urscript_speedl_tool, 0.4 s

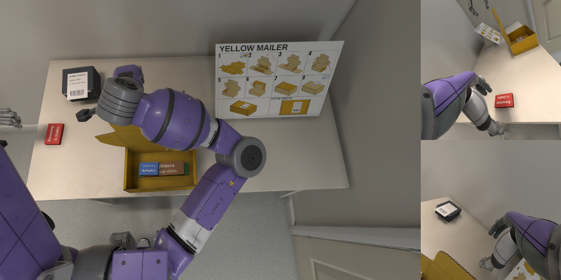R -198 589 324, -2 100 9, -21 -9 97, 57, tips 15 11 125, 21 82 126, 4 82 126, -12 83 122. L -668 769 290, 3 100 3, -89 4 -46, 77, tips 15 -1 124, 21 -92 126, 4 -93 125, -12 -93 122. Base. Camera 1721, 1 95 32, 100 -1 0

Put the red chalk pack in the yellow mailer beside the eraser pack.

speedl(in_tool([0.000, 0.000, 0.000, 0.00, 0.00, 0.00]), a=5) # right
rq_move(105) # right
set_thumb([0.000, 0.000, 0.000]) # right
set_index([0.000, 0.000, 0.000]) # right
set_middle([0.000, 0.000, 0.000]) # right
set_ring([0.000, 0.000, 0.000]) # right
speedl(in_tool([0.000, -0.111, 0.095, -0.06, 0.03, 0.68]), a=5) # left
rq_move(50) # left
set_thumb([0.000, 0.000, 0.000]) # left
set_index([0.000, 0.000, 0.000]) # left
set_middle([0.000, 0.000, 0.000]) # left
set_ring([0.000, 0.000, 0.000]) # left
set_base([0.000, 0.000, 0.000])
